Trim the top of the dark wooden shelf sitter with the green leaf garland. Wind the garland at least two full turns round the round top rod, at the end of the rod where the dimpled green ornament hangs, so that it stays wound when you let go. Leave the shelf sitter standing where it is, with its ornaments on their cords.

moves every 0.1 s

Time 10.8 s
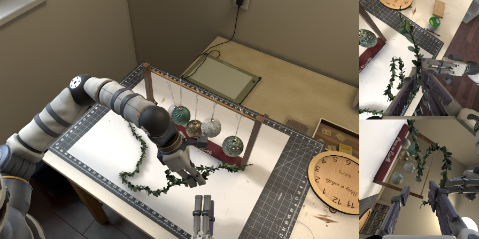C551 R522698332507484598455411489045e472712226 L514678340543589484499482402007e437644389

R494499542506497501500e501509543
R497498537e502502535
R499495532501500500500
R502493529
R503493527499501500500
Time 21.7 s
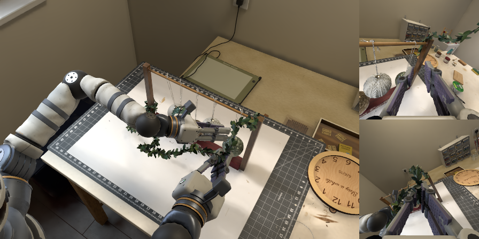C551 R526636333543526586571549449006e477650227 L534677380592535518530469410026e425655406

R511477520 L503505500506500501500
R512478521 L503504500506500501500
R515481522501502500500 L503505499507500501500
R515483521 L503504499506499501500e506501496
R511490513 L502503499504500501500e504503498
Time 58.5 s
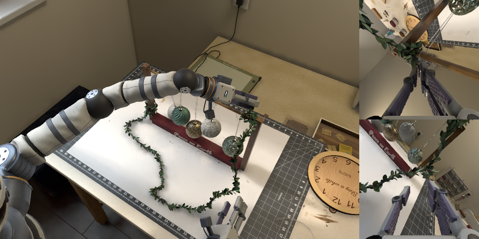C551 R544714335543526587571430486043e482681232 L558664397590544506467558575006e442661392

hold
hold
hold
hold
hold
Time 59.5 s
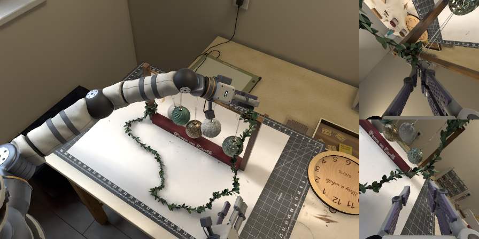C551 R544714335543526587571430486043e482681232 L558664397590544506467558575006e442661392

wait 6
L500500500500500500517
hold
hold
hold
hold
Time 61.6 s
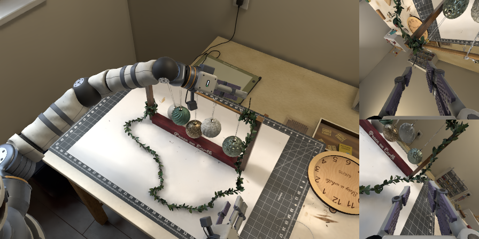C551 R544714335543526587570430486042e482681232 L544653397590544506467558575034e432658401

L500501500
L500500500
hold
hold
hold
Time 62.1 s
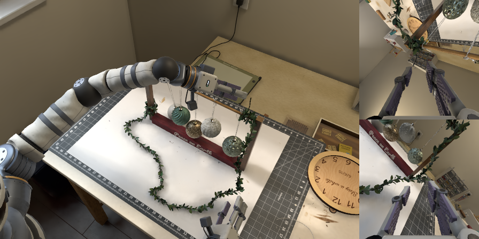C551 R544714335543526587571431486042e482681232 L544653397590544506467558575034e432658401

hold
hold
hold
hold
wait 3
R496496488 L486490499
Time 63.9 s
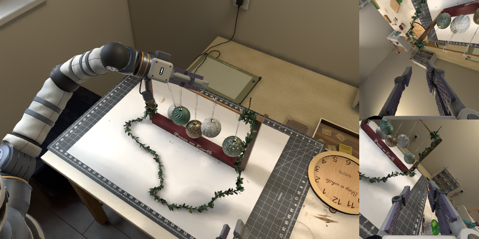C551 R540701312543525586570431485042e476669210 L515637391590544506467558575034e415653411

hold
hold
hold
hold
hold
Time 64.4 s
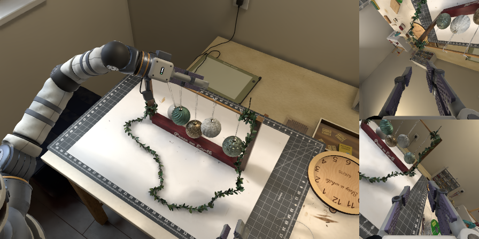C551 R540701312543525586571431485043e476669210 L515637391590544506467558575034e415653411

hold
hold
hold
hold
hold
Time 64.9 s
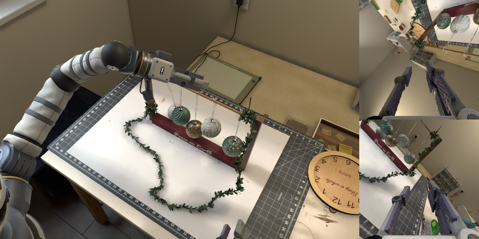C551 R540701312543525586571431485043e476669210 L515637391590544506467558575034e415653411

done
